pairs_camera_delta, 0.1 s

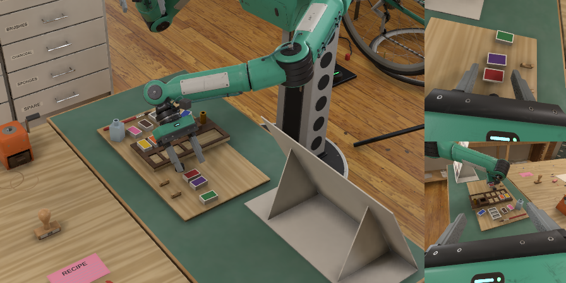R -210 -410 2045, 24 80 -55, -93 3 -36, 110. L -59 58 1781, 42 91 -5, -81 35 -48, 60. Camera 1975, 0 -80 -60

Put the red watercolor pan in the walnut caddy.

R: position x=+0 y=+0 z=+0 | L: position x=+0 y=+3 z=+1 rotation rx=+0.0 ry=+0.1 rz=+0.0
